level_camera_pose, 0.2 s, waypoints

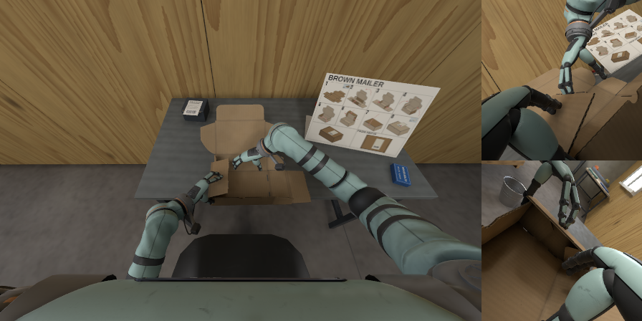R 27 537 323, -1 100 0, -100 -1 9, 81, tips 13 -10 103, 18 89 104, 5 88 106. L -89 540 235, 47 82 32, -28 48 -83, 81, tips 13 7 103, 18 -88 104, 4 -90 105. Base. Head 0 53. Camera 1425, 0 83 55, 100 0 0
R507634331499600500400499509081t500500500i500500500m500500500 L478635309547582532472548417081t500500500i500500500m500500500 B500500500 E500500

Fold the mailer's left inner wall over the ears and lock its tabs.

R505628340499600500403499525081i500501500m499501500 Lt499499500i500499499m500501500
